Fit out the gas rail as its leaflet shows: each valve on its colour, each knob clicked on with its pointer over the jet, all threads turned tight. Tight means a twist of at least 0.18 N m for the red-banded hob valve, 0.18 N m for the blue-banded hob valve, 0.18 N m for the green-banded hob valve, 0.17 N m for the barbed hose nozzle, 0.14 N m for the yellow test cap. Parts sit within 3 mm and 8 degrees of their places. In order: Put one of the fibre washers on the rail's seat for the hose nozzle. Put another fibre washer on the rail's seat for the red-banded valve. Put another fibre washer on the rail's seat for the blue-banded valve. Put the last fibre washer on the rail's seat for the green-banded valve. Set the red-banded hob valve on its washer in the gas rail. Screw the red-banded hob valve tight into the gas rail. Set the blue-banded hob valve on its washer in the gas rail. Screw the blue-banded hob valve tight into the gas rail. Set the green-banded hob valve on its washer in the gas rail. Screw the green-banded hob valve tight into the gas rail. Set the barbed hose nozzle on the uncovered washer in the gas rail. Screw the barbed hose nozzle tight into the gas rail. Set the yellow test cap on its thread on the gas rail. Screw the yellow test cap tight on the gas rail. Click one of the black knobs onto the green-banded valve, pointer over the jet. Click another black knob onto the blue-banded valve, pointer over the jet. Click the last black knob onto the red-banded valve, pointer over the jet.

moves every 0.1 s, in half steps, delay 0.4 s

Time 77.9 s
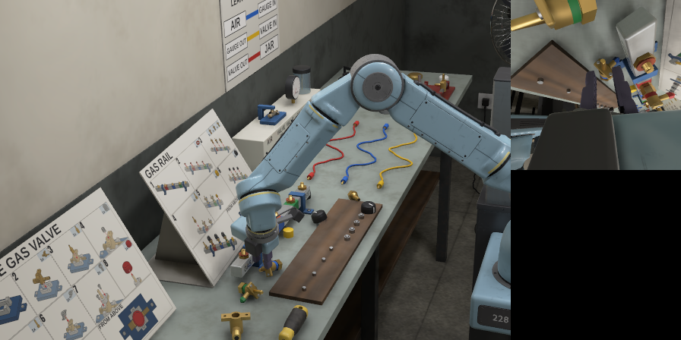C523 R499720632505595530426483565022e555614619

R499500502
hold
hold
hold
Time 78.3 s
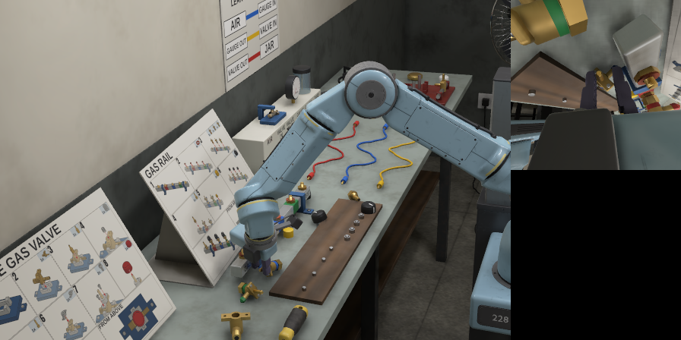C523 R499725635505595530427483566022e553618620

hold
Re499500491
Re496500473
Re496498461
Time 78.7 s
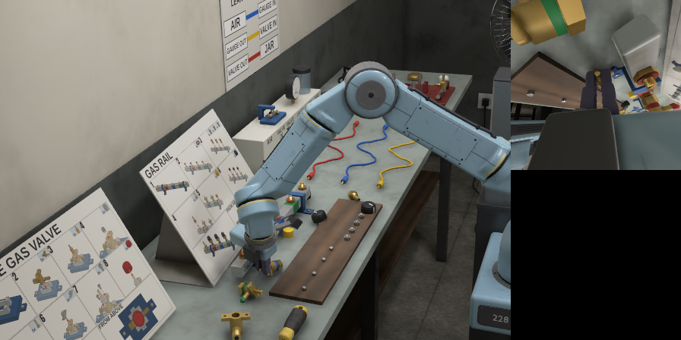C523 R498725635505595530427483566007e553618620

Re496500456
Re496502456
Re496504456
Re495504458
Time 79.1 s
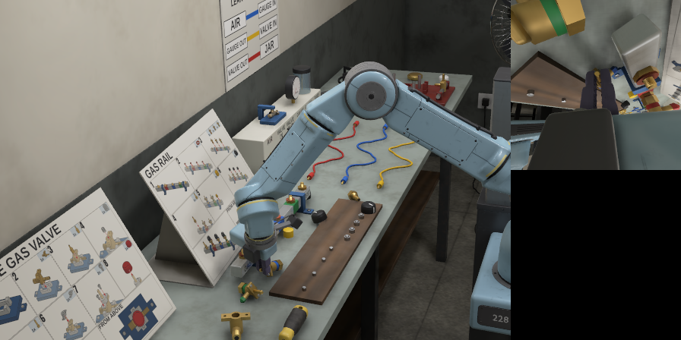C523 R498725635505595530427483566007e553618618

Re495506458
Re495508458
Re497510459
Re496512461
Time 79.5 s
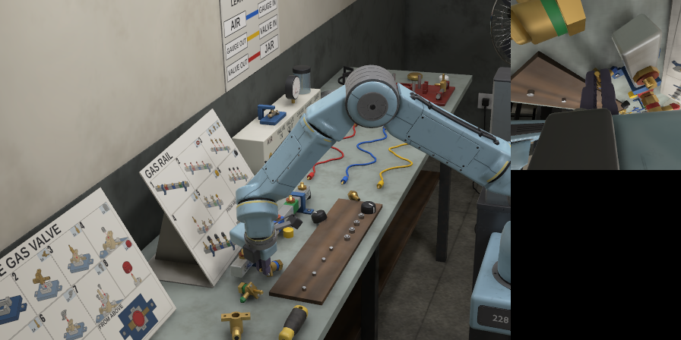C523 R498725635505595530427483566007e552618609

Re496512461
R498500499e496514461
R498498499e498512468
R498490499
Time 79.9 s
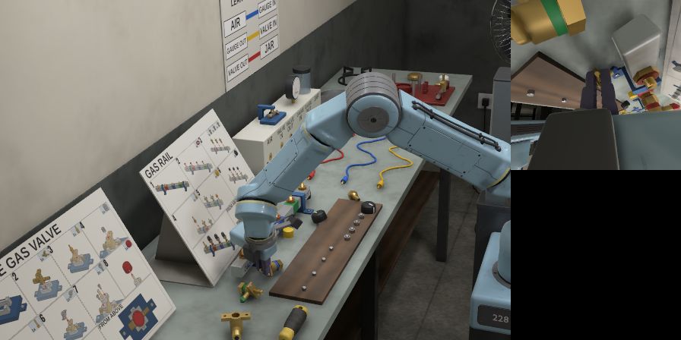C523 R499725635505595530427483566007e552619600

R506474500497500503500
R520450496492502510500
R535430503485504520500
R546420520473506531500
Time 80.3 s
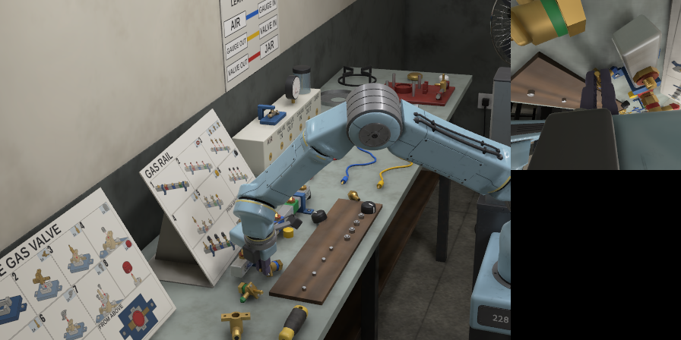C523 R498725635505595530427483566007e551622592

R547426537467506535500
R538444544470506532500e576428601
R525462544476504528500e559456589
R521470545477504526500e554468590
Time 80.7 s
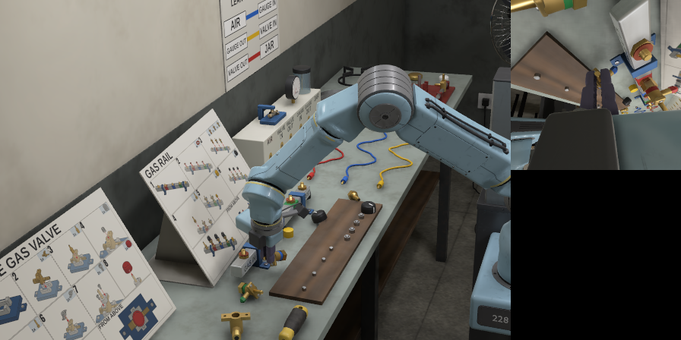C523 R502715635498597524429481568007e558611595

R519472549475504525500e552478589
R512478551475504525500e547490587
R509482554475504525500e541498586
R511482554475504525500e536502575
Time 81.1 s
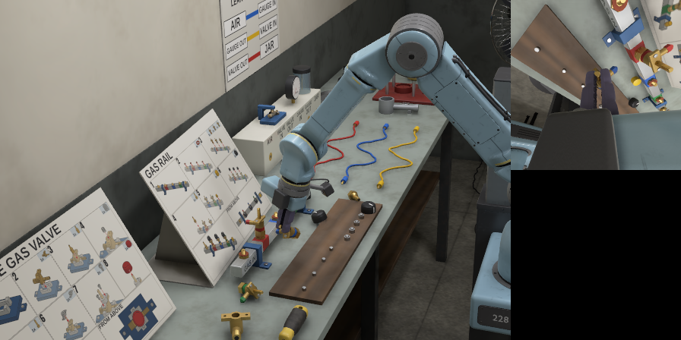C523 R510703643474597503436481575007e575594616

R506484559472504526500e533512579
R499486571469504530500e530526592
R498488580466504531500
R488494587464502532500
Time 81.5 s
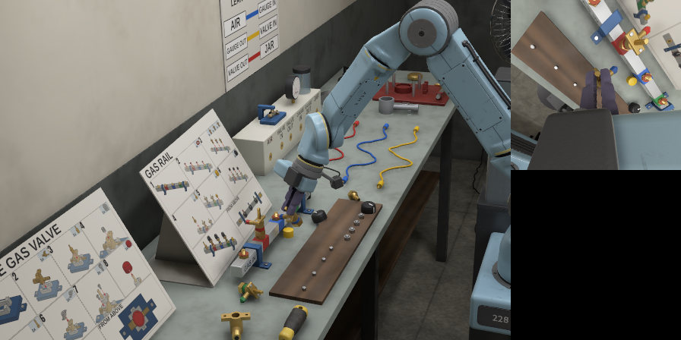C523 R513698654457589487442483580007e585591635

R473504594461502533500
R465516579470502528500
R465520547479502518500
R475518519489500509500
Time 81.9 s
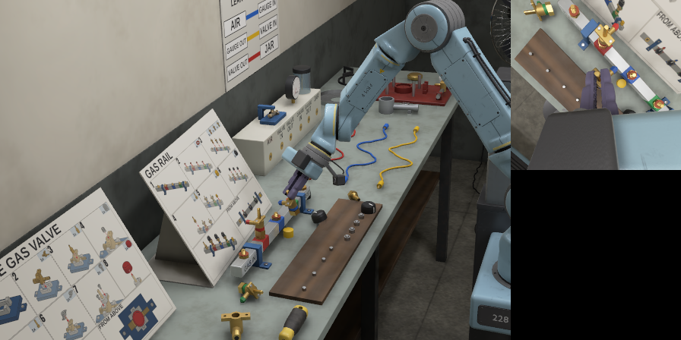C523 R514694668439573471448490585007e591596653

R490516505
R500510500
hold
hold
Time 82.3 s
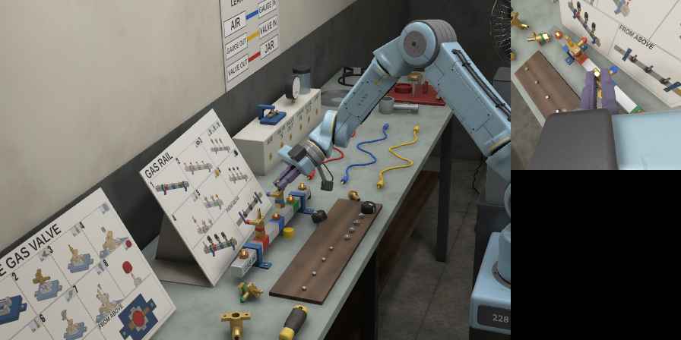C523 R508697684426552458450500587007e591611673

R500500500
hold
R500504500
R500508500
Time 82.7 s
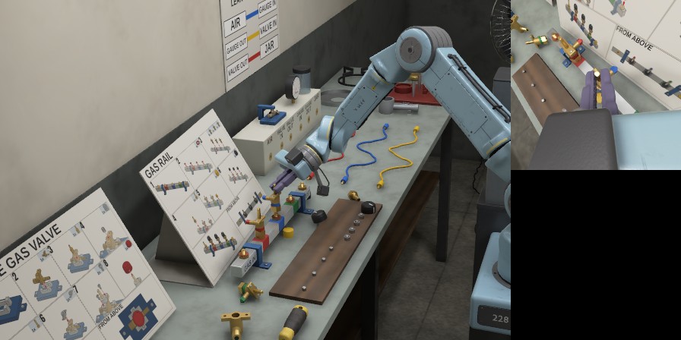C523 R506699685425550456450501587007e590614675

R500510500
R500510500
R500510500
R500510500
R499506502
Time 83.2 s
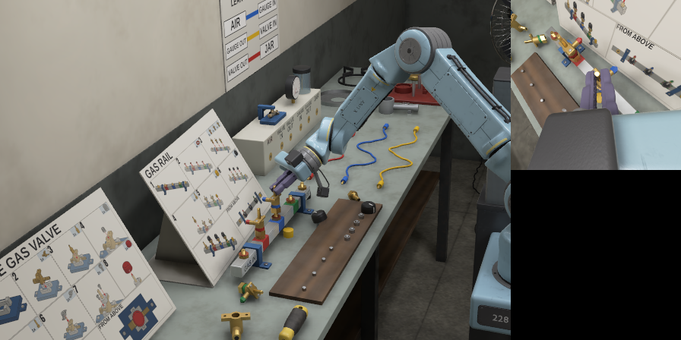C523 R506700685425550456450501587007e590614675

hold
R499500502
hold
hold
hold
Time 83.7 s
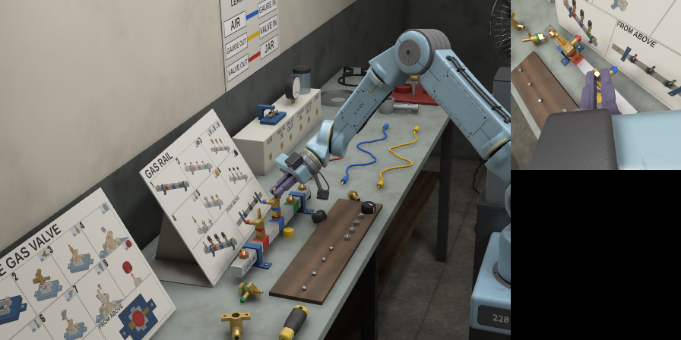C523 R506701685425550456450500586007e589615676

hold
hold
R499500502500502500517
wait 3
R502498501500500500534
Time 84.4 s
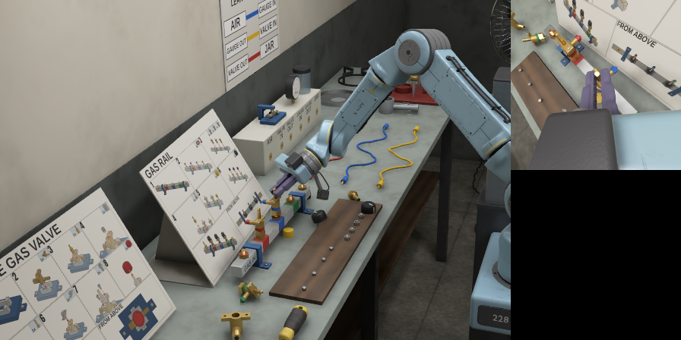C523 R506701685425550456450500586007e589615676

R508496501
R515484499503502486500
R520464498509508461500
R510456495515512444500
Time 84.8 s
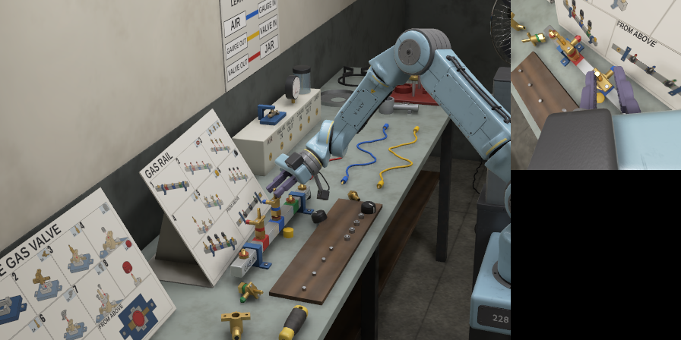C523 R506701685425550457450500587030e590615675

R486472497518516441500
R464494501520518441500
R458508500522520440500
R458526500525522437500
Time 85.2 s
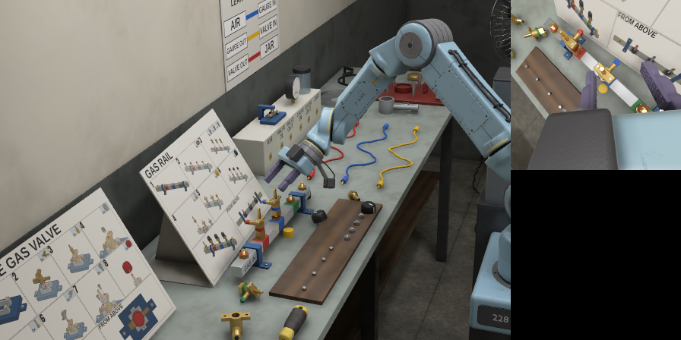C523 R510695684438569464455507589058e587605663

R461542502527522437500
R472554501526520448500
R487558500524516460500
R497546501514510477500
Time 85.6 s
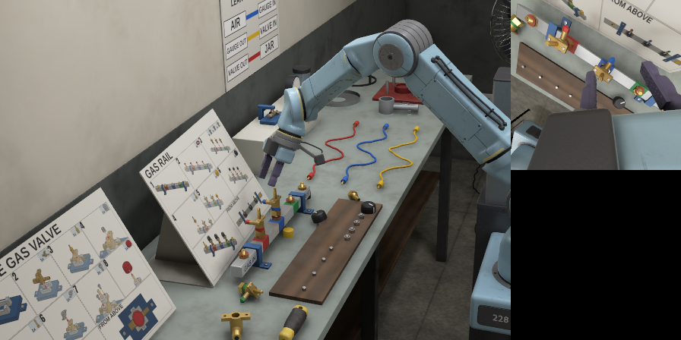C523 R503696685466592480471509595058e574605648

R499526502
R501510515
R502504526
R513502538
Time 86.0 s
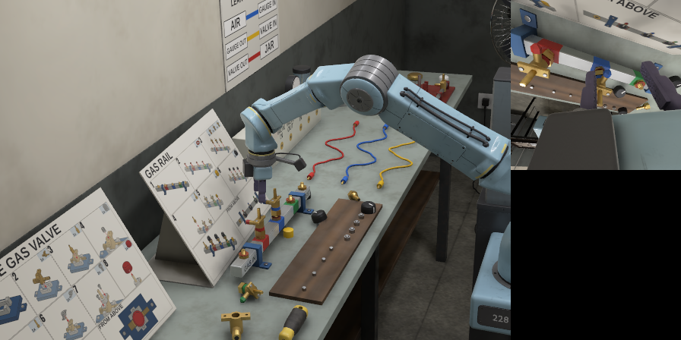C523 R499707685498600500486500599058e555620635

R527500545
R543500536
R553500518
R553500493
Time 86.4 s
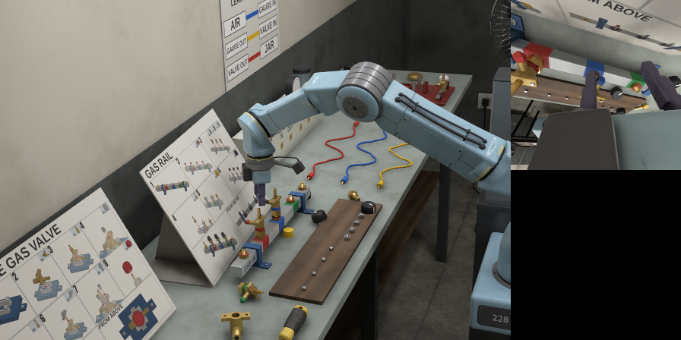C523 R499709689499600500486500599058e553624636

R548500472
R529500453
R510500444e500478458
R484500448
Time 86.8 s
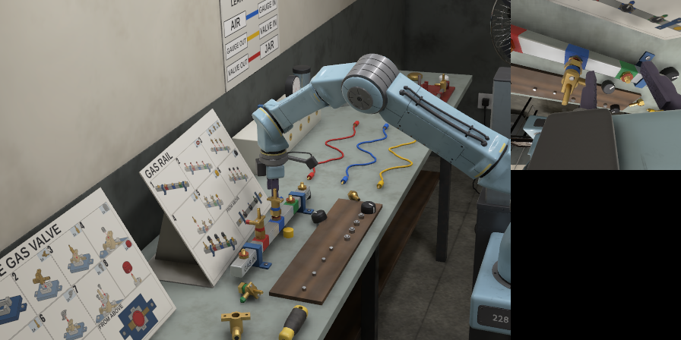C523 R509709695499600500486500599058e557621640

R464500456
R451500477
R444500498
R448502523
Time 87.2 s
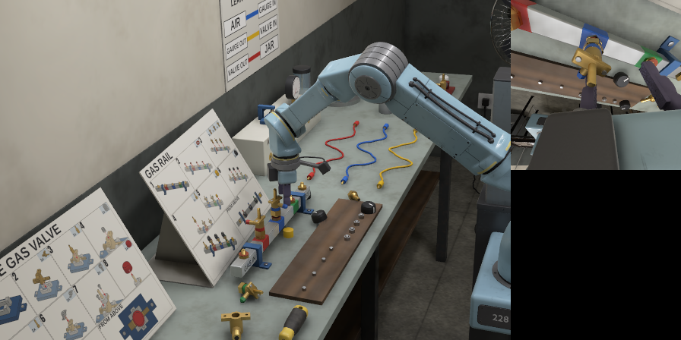C523 R512709684499600501486499599058e559614632

R463502542
R486500554500500500500
R508500558
R531500546
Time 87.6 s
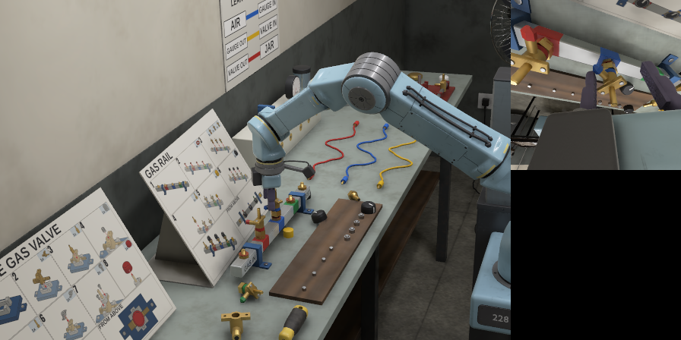C523 R503709682500600500486499599058e555618631

R547500531
R555500506
R554500484
R540500463
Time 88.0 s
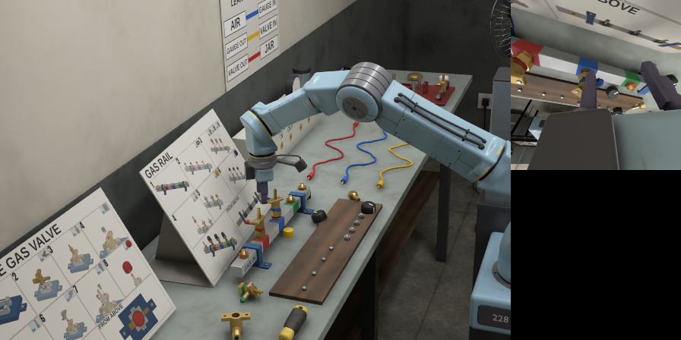C523 R502709694500600500486500599058e554624640

R524500449
R498500444
R477500448
R457502464
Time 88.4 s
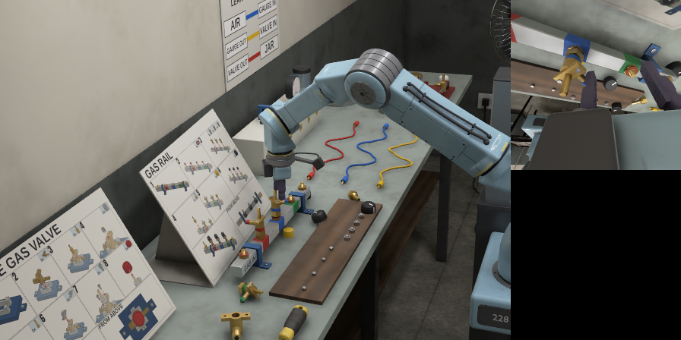C523 R512709693499600500486499599058e558618639

R446500484
R446502509
R452500528
R473500548
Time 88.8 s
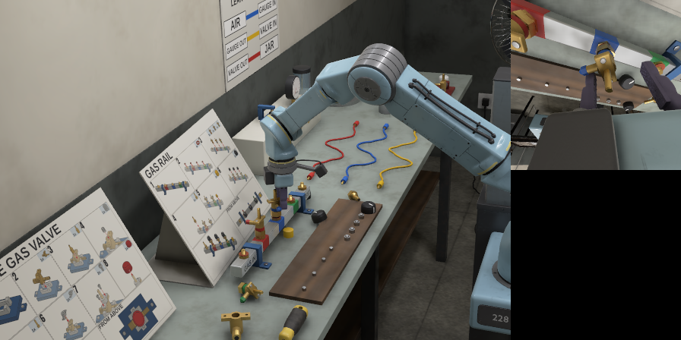C523 R510709682500600501486499599058e559614632

R493502557
R518500554
R536500544
R550500521
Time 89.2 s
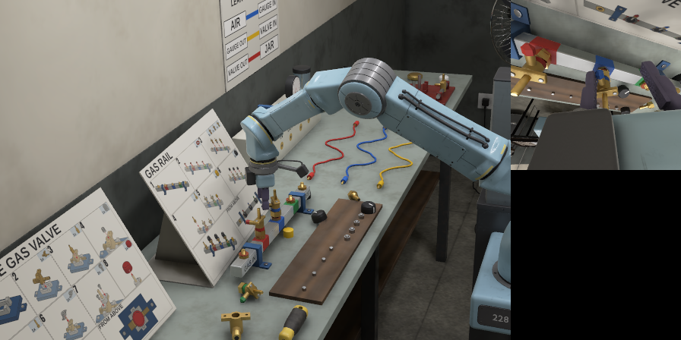C523 R500710685500600500486500599058e554621633

R557500500
R549500474e515462473
R534500456
R510500444
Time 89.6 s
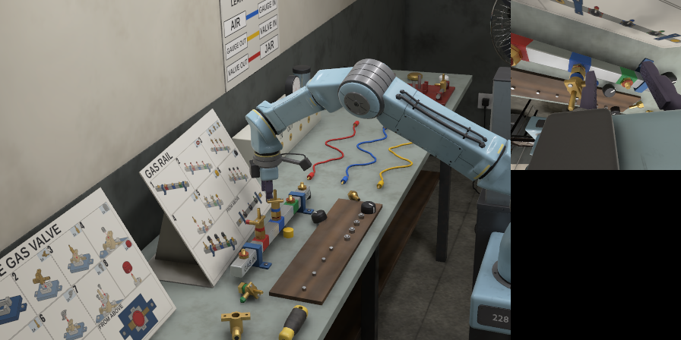C523 R505710695500600500486500599058e555624640

R491500446
R469502456
R454502468
R446500492
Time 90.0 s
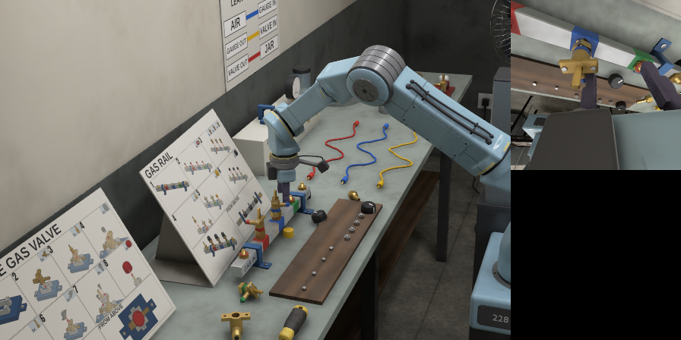C523 R514710689499600500486499599058e559616636

R446500516
R461500540
R480500552
R504500556
